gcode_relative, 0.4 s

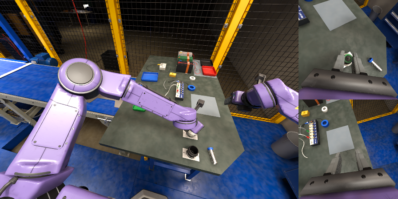R 584 -291 1043, 61 -6 -79, -9 -100 0, 44. L 482 -136 947, 46 -43 -78, -68 -73 0, 25. Camera 130 19 1426, 70 17 -70, 24 -97 0

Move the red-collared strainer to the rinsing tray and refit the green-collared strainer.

T2 G91 G1 X-0.5 Y0.1 Z-6.2 A0.0 B0.0 C0.0 S0.3
